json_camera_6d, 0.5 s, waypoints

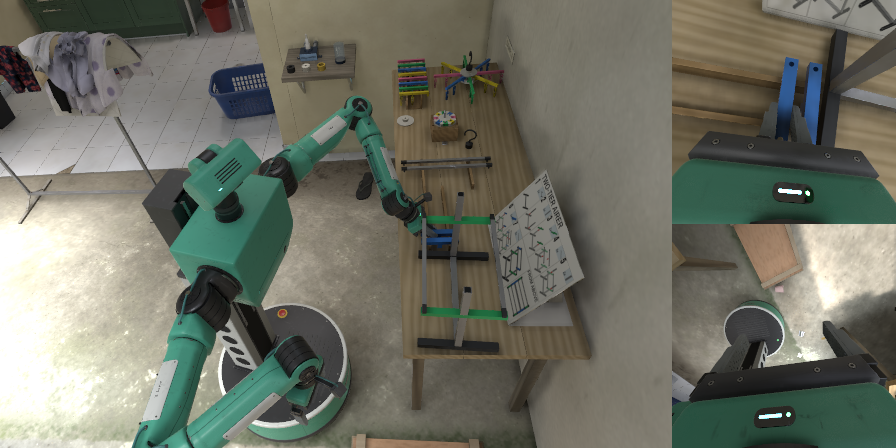R -57 412 1098, 11 65 75, -31 74 -60, 110. L 351 29 1653, 73 48 49, -6 75 -65, 19. Base. Camera 1340, -11 -65 -75
{"right": {"position": [-0.057, 0.412, 1.098], "rotation": [0.943, 0.169, -0.287, -0.314, 0.738, -0.597], "gripper": 0.110}, "left": {"position": [0.351, 0.029, 1.653], "rotation": [0.685, -0.446, -0.576, -0.058, 0.755, -0.653], "gripper": 0.019}, "base": [0.000, 0.000, 0.000]}

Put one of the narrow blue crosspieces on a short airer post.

{"right": {"position": [-0.057, 0.412, 1.098], "rotation": [0.943, 0.169, -0.287, -0.314, 0.738, -0.597], "gripper": 0.110}, "left": {"position": [0.334, -0.124, 1.532], "rotation": [0.687, -0.433, -0.583, -0.078, 0.754, -0.652], "gripper": 0.000}, "base": [0.000, 0.000, 0.000]}
